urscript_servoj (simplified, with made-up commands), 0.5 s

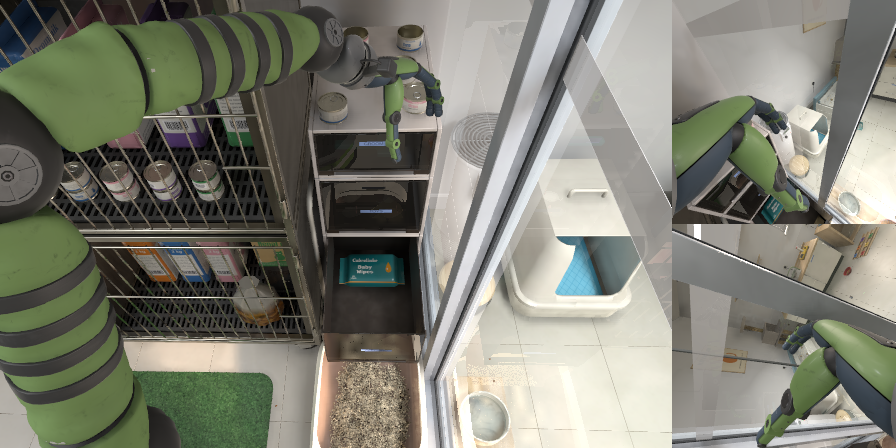R joints -37 9 -4 143 3 -44 91, 504 72 1219, 35 93 10, 89 -30 -34, 118, tips 15 -28 141, 23 110 144, 6 110 144. L joints 55 -4 1 98 19 30 -12, 438 713 1176, 34 -15 -93, -57 -82 -7, 104, tips 15 19 143, 23 -101 144, 6 -101 144. Torso joints 457. Camera 356 158 1681, -7 59 -81, 100 4 -6
right: servoj([-0.6472, 0.1641, -0.0646, 2.4914, 0.0584, -0.7740, 1.5851])
right: rq_move(0)
right: set_thumb([0.015, -0.028, 0.141])
right: set_index([0.023, 0.110, 0.144])
right: set_middle([0.006, 0.110, 0.144])
left: servoj([0.9619, -0.0697, 0.0132, 1.7057, 0.3238, 0.5223, -0.2010])
left: rq_move(30)
left: set_thumb([0.015, 0.019, 0.143])
left: set_index([0.023, -0.101, 0.144])
left: set_middle([0.006, -0.101, 0.144])
set_torso([0.457])

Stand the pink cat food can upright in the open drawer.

right: servoj([-0.6467, 0.1633, -0.0648, 2.4921, 0.0573, -0.7741, 1.5857])
left: servoj([0.9461, 0.2460, 0.0004, 1.3264, -0.0212, 0.5957, -0.2867])
left: rq_move(29)
